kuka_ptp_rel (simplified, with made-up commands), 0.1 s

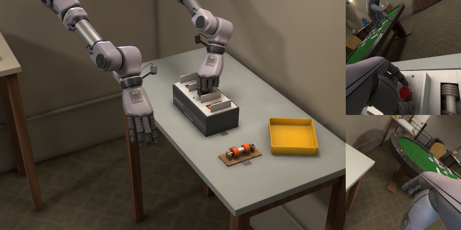R joints 41 -18 26 147 35 -151, 621 44 166, 0 0 -100, 100 0 0, 96, tips 15 -12 123, 26 105 124, 5 106 125, -16 106 122, -40 102 103. L joints -8 22 86 52 -55 -58, 376 343 102, -1 2 -100, -72 69 2, 18, tips 15 -23 124, 23 -70 126, 5 -43 74, -11 -40 66, -27 -38 59. Torso joints 761. Base. Camera 1946 -332 1124, -79 28 -55, 35 94 -2

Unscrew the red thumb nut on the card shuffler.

R: PTP_REL {A1 -0.12, A2 0.01, A3 0.20, A4 0.06, A5 0.07, A6 -0.12}
L: PTP_REL {A1 4.56, A2 -0.78, A3 -4.95, A4 -0.12, A5 -8.45, A6 -11.90}
L: GRIP(18.2)
